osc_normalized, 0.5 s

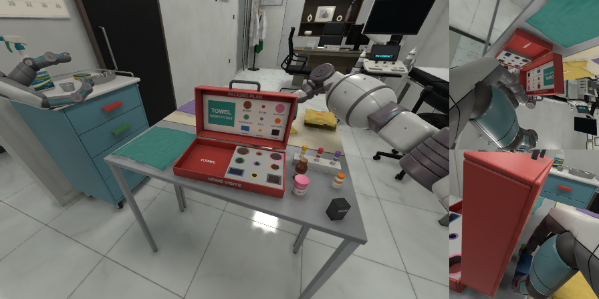R 883 -288 84, -29 27 -92, 36 92 16, 22, tips 21 28 153, 22 86 155, 9 54 89. L 779 317 337, 62 -73 27, 31 55 77, 52, tips 21 -22 153, 30 -94 155, 6 -94 154. Base. Head -6 36. Camera 266 -10 440, 80 -9 -59, -11 -99 0

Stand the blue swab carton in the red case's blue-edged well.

[0.163, -0.002, 0.713, 0.008, 0.003, -0.121, 0.89, 0.003, 0.007, 0.000, 0.002, -0.007, 0.000, 0.001, 0.001, -0.028, 0.000, 0.000, 0.000, 0.000, 0.000, 0.000, 0.13, 0.000, 0.000, 0.000, 0.000, 0.000, 0.000, 0.000, 0.000, 0.000, 0.000, 0.000, 0.000, 0.000, 0.000]
